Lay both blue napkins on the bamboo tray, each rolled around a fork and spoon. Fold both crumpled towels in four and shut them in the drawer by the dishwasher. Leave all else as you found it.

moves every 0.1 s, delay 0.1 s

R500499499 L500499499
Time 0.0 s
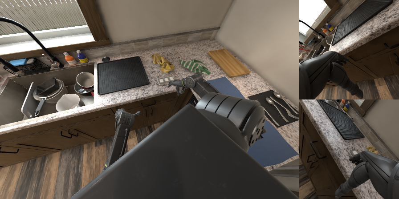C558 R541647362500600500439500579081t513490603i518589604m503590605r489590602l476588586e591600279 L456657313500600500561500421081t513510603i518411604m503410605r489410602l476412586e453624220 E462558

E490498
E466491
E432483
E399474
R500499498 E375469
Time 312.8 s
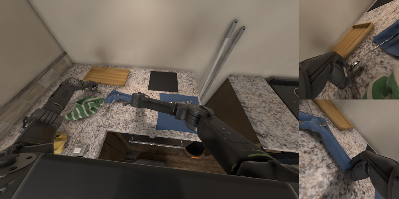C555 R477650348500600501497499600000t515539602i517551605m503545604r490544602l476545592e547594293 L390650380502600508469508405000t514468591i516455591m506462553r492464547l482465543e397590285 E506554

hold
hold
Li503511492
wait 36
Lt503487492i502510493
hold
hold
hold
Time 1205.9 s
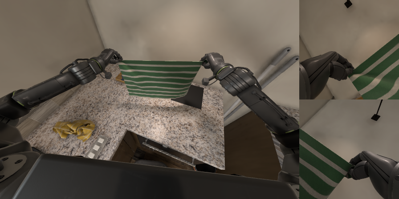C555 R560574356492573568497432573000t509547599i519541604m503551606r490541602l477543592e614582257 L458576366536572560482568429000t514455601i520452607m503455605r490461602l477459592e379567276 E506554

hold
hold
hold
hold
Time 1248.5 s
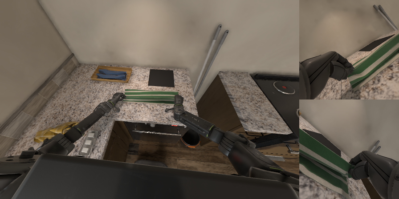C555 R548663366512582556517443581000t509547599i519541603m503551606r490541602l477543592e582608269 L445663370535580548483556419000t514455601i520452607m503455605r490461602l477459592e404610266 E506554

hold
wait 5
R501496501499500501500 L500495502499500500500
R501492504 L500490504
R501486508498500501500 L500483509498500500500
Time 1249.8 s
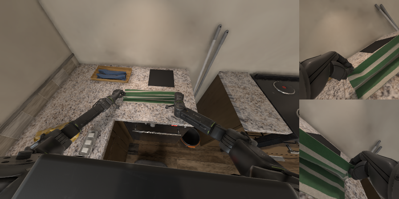C555 R548658370510584553517446582000t509547599i519541603m503551606r490541602l477543592e583606271 L445657374535582546483554417000t514455601i520452607m503455605r490461602l477459592e400605271 E506554

R502480516496500501500 L501479518497500501500
R501481516496500501500e499486517 L501479520497500501500
R502481517496500500500 L501481521497500501500
R502484516497500500500 L501482520
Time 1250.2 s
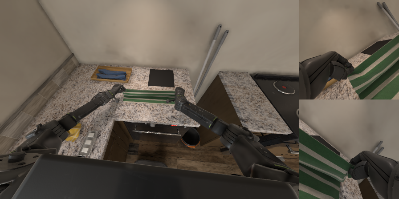C555 R549651375509587549518450585000t509547599i519541603m503551606r490541602l477543592e584602275 L445650380534584543482551416000t514455601i520452607m503455605r490461602l477459592e398599278 E506554

R502485515497500501500 L501485518498500500500
R501489512 L501488514
R501491508498500501500 L500491511
R501495504499500500500 L500494506499500501500
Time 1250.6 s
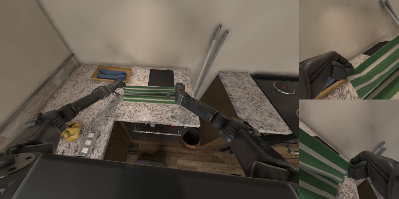C555 R549647380509588546518453586000t509547599i519541603m503551606r490541602l477543592e583599279 L446645387534585541482549414000t514455601i520452607m503455605r490461602l477459592e399592285 E506554

hold
hold
hold
hold
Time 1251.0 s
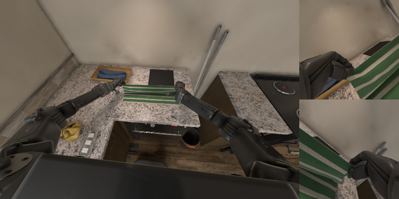C555 R549646382509589545518454587000t509547599i519541603m503551606r490541602l477543592e583598280 L446644389534585540482548414000t514455601i520452607m503455605r490461602l477459592e399590288 E506554

hold
B503500500
B512501499
B524502499
B535503498
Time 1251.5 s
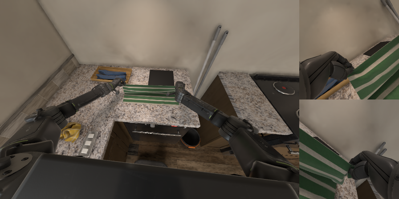C554 R549645383509589546518454587000t509547599i519541603m503551606r490541602l477543592e583598282 L446643390534585540482548414000t514455601i520452607m503455605r490461602l477459592e399590289 E506554

B542504498
L500502503500500500500 B543504497
B537503498
B527502498
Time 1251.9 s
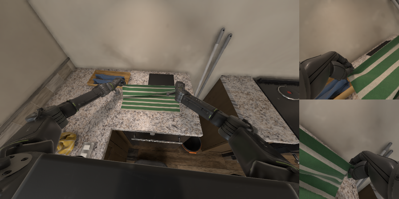C555 R549647382509589545518454587000t509547599i519541603m503551606r490541602l477543592e582598277 L446645389534585540482547414000t514455601i520452607m503455605r490461602l477459592e399590284 E506554

B515502499
L501495491
hold
hold
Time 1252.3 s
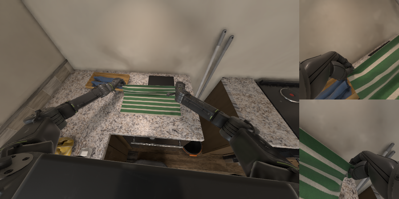C555 R549646381509589545518454587000t509547599i519541603m503551606r490541602l477543592e583598279 L445644388534585540482548414000t514455601i520452607m503455605r490461602l477459592e398590286 E506554

hold
R501501503
hold
hold
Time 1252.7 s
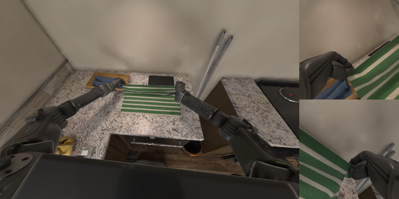C555 R549646382509589545518454587000t509547599i519541603m503551606r490541602l477543592e583598280 L446644389534585540482548414000t514455601i520452607m503455605r490461602l477459592e399590287 E506554

hold
hold
hold
hold
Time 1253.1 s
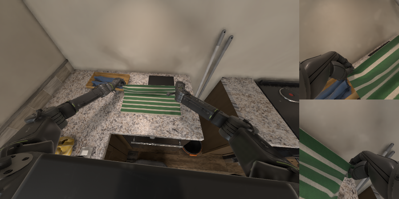C555 R549646382509589545518454587000t509547599i519541603m503551606r490541602l477543592e583598281 L446644389534585540482548414000t514455601i520452607m503455605r490461602l477459592e399590288 E506554

hold
hold
hold
R500498501496500501500 L501500500495500501500
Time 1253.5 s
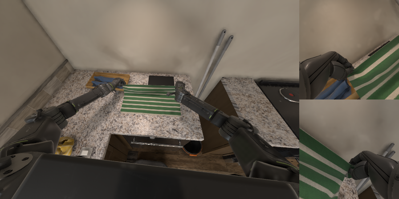C555 R549646382509589545518454587000t509547599i519541603m503551606r490541602l477543592e583598280 L446644389534585540482548414000t514455601i520452607m503455605r490461602l477459592e399590287 E506554

R500499505492499501500 L501502503490499502500
R499499506 L500501504490499502500
R500499503495499501500 L499500503494499502500
L499499500
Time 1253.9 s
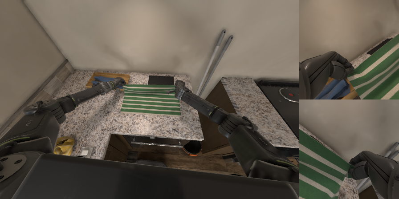C555 R549646383508592539518460590000t509547599i519541603m503551606r490541602l477543592e582596283 L446645390532589533482540410000t514455601i520452607m503455605r490461602l477459592e400585292 E506554

hold
hold
hold
R501500499
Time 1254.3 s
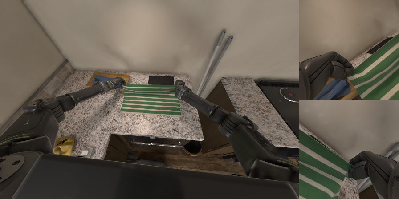C555 R549645383507592538518461590000t509547599i519541603m503551606r490541602l477543592e582595283 L446645390532589532482539410000t514455601i520452607m503455605r490461602l477459592e399583293 E506554

hold
R501500497501500500500 L501500496
R501500493 L502500492501500500500
R502501487502500499500 L502501487503500500500
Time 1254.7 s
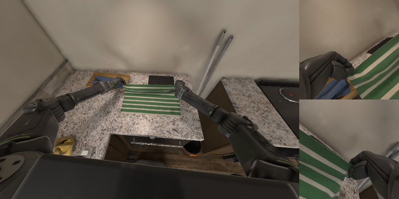C555 R549646383507592538518461590000t509547599i519541603m503551606r490541602l477543592e582595283 L446645389532589532482539410000t514455601i520452607m503455605r490461602l477459592e399583293 E506554

R502502481503501499500 L503501482504500499500
R502503477504501499500 L503502478505500499500
R501504476504500500500 L503503476505500499500
R501504476504500500500 L502504476505500499500
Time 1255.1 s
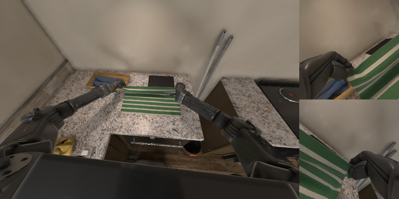C555 R549646378509591541518458589000t509547599i519541603m503551606r490541602l477543592e585598279 L447646384532588536482543411000t514455601i520452607m503455605r490461602l477459592e397589287 E506554

R501505476504500500500 L501504477505500499500
R501505476504500499500e509505486 L500504477505500499500
R500505477504500499500 L499504476504500499500
R499505478503500499500 L499505476504500499500
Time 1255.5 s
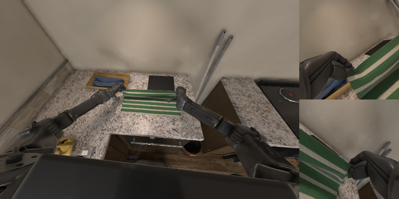C555 R549648370509589546517454587000t509547599i519541603m503551606r490541602l477543592e588601273 L447647377533585541483548414000t514455601i520452607m503455605r490461602l477459592e395596278 E506554

R499505478503500500500 L499505476
R499506478503500500500 L499506476503500500500
R499506478503500499500 L499506476503500500500
R499506479503500499500 L499507477504500499500
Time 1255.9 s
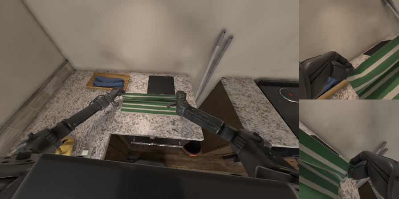C555 R549650363510587549517450585000t509547599i519541603m503551606r490541602l477543592e591602269 L446649369534584543483551415000t514455601i520452607m503455605r490461602l477459592e395601269 E506554

R499507479503500499500 L499507477
R499507479503500500500 L498508477503500499500
R499508478503500500500 L499509477503500499500
R499509478503500500500e504505489 L499510477504500499500
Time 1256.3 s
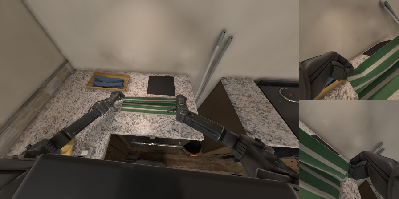C555 R548652357510585552517447583000t509547599i519541603m503551606r490541602l477543592e592605264 L446652362534582546483554417000t514455601i520452607m503455605r490461602l477459592e395605260 E506554

R499510479504500499500e503504490 L499510478504500499500
R499511479504500499500 L499511478504500500500
R499511480504500499500 L499511479503500500500
R499512481504500499500 L499512480503500500500
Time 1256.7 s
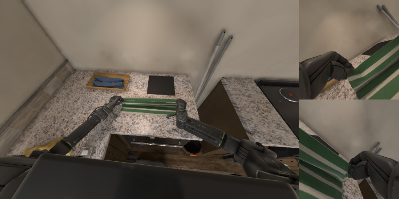C555 R548656350511583555516444581000t509547599i519541603m503551606r490541602l477543592e593606260 L445655355535579550484558420000t514455601i520452607m503455605r490461602l477459592e397610251 E506554

R499512481504500499500 L499513481503500499500
R499513482504500499500 L499515481503500499500
R499514482504500499500 L500516481503500499500
R499515483504500499500 L499515482504500500500
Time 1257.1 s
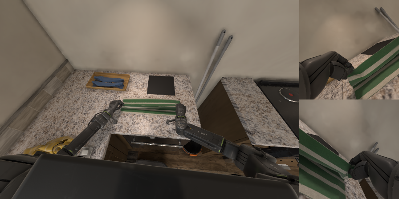C555 R548660344512580559516440578000t509547599i519541603m503551606r490541602l477543592e593608256 L445660349536577552484560422000t514455601i520452606m503455605r490461602l477459592e401613244 E506554

R499513484504500499500 L499514484504499499500
R499512487504500500500 L500511487
R500509490503500500500 L500509489503500499500
R500506493502500500500 L500506493502500500500
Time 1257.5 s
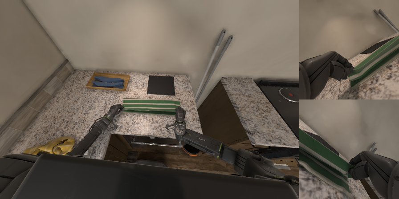C555 R547664340513577562515436576000t509547599i519541603m503551606r490541602l477543592e592611253 L444664345536575555485563424000t514455601i520452606m503455605r490461602l477459592e406616239 E506554

R500503496
hold
hold
hold
hold
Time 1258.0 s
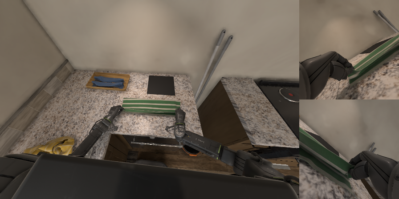C555 R547666339513576563515435575000t509547599i519541603m503551606r490541602l477543592e591611252 L444665343536574556485564425000t514455601i520452606m503455605r490461602l477459592e407617237 E506554

hold
hold
R500500499
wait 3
R500501495501500500500 L499501496501500500500
R499502491 L499503492
R499503488 L499504490502500499500
R499503488501500500500t508518488i497487493 L499504490
R500502491t507511494i498492496m501489495r500502500l500502500 L499502492t502485491i497518492m500506497r500498500l500498500
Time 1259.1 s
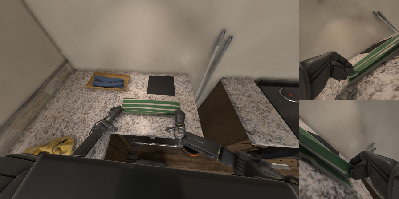C555 R547666337513576564515435574000t509547599i519541603m503551606r490541602l477543592e591612251 L444666342536574557485565425000t514455601i520452606m503455605r490461602l477459592e408617235 E506554

R500500494t505496502i499501500m500494498r500505500l500506500 L500501495501500500500t499500499i498509496m500502498r500495500l499496500
Rt504481506i500510502m500500499r500507500l500508500 L500499497t499516503i499498498m500494500r500485502l499489500
R500498498i499508502m500497499r500506500l500504500 L500498499t501515504i501504498m501499500r500493500l500494500
Rt506474506i499515502m501503498r500508500l499508500 L500497499t500523505i500497499m501493500r500491500l500493500
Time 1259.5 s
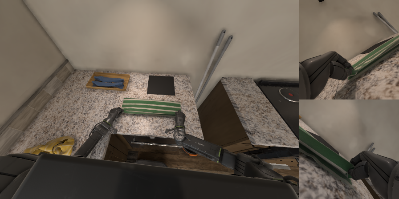C555 R547667335513576564515434574000t508545599i519542604m503551607r490545602l477548592e591612250 L444667340537573558486566426000t513456600i518450606m503453605r490455603l476455592e409618234 E506554

R500497498t504486503i498506501m500500499r500504500l500503500 L500497498t500513503i500498500m501496500r500498499l501495500
R500497497t501492500i499507500m500506500r500507500l500508500 L500497497t500510501i500492500m500492500r500493499l500493500
R500497496t499501499i500500499m500502500r500503500l501503499 L500498496t500501500i500497500m500498500r500498500l500496500
R500498491t499499499i501503499m500505500r500506500l501506499 L499498492t500502499i500495500m500495500r500495500l500494500
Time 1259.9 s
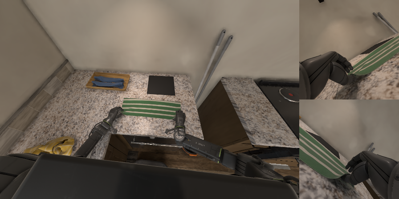C555 R547666334513575564515434574019t514522605i517554606m503552605r490552602l476554592e591612249 L444666340537573558485566426016t513477605i518448605m504447605r490447602l477447592e409618233 E506554

R500498487t499500500i500501500m500502500r500502500l500503500 L499498488499500500500t500500499i500498500m500498500r500498500l500497500
R499498482499500500500t500498500i500503500m500503500r500503500l500503500e506497494 L499497484t500502500i500497500m500497500r500497500l500496500
R499498481 L499497483499500500500t500502500r500498500
R499498483i500501500l500501500 L500498485499500500500
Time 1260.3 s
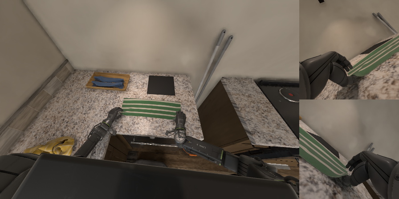C555 R547666331513576564515435574022t513522605i517557605m503556605r490557602l477559592e593612247 L444666337537573558485566426022t513478604i518444605m504443605r490443602l476442592e408617231 E506554

R499499486499500500500t500499500 L500499488
L500499493
hold
hold
